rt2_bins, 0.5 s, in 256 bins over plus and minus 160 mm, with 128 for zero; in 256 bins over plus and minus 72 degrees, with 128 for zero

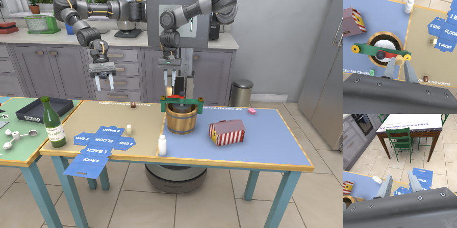R 635 -253 300, 74 35 -57, 42 -91 0, 42. L 443 -7 258, 14 0 -99, -1 -100 -1, 25. Base. Camera 1457 125 702, -85 -10 -52, -12 99 1

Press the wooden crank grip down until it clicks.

0 128 128 128 128 128 128 158 125 128 113 128 128 128 159 128 128 128
